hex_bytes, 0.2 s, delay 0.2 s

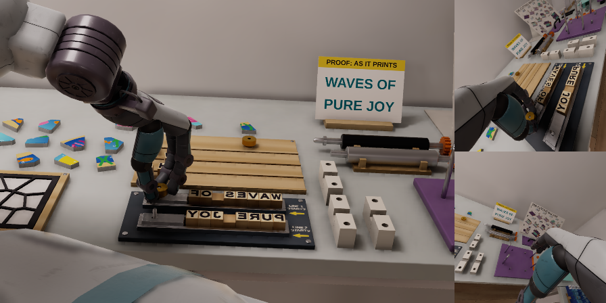R 384 189 651, 0 100 0, 37 0 93, 119, tips 21 -14 152, 30 130 154, 6 130 155. L -81 460 800, -2 100 0, -59 -1 -81, 16, tips 23 -39 153, 33 -74 154, 9 -75 153. Camera 502, 2 45 90, 100 -5 0

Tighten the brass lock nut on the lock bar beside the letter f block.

8007FF8008008008000008008008008008008008008008007F98018038097F7AD9FDD800800800800800800800800800
